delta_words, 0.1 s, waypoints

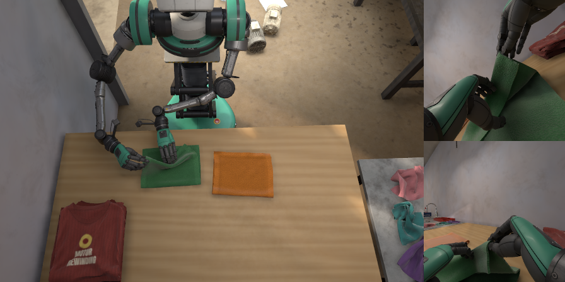R -288 1247 447, 85 51 -16, 21 -59 -78, 0, tips 16 40 125, 23 53 126, 4 51 126, -13 47 122, -27 49 109. L -209 1331 489, 17 75 -64, -20 66 72, 62, tips 15 -8 124, 21 -85 125, 4 -85 125, -13 -85 122, -28 -88 109. Base. Camera 2176, 0 92 40, 100 0 0

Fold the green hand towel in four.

R right 0 tipaway 0 open 1t500518494i498489496m500495497r500500500 L right 18 away 7 tipaway 0t500499500i500501500m500501500r500500500l500500500 B500500500
